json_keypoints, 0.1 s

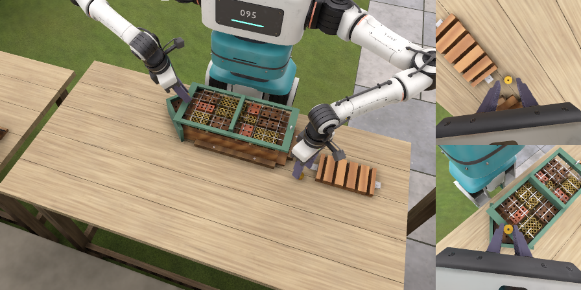R 300 -154 121, -24 30 -92, 78 62 0, 25. L 413 277 51, 0 0 -100, 87 -49 0, 45. Base. Camera 1034 201 1029, -53 -17 -83, -32 95 1
{"right": {"points": [329.6, -190.3, 231.7, 282.8, -167.7, 121.2, 317.9, -139.7, 121.2]}, "left": {"points": [413.1, 277.3, 171.1, 441.2, 260.6, 51.1, 384.4, 292.9, 51.1]}, "base": [0.0, 0.0, 0.000]}

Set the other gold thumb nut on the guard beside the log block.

{"right": {"points": [327.9, -191.1, 230.8, 285.4, -164.9, 120.3, 311.9, -143.8, 120.3]}, "left": {"points": [413.3, 277.4, 170.9, 441.3, 260.6, 50.9, 384.4, 293.0, 50.9]}}
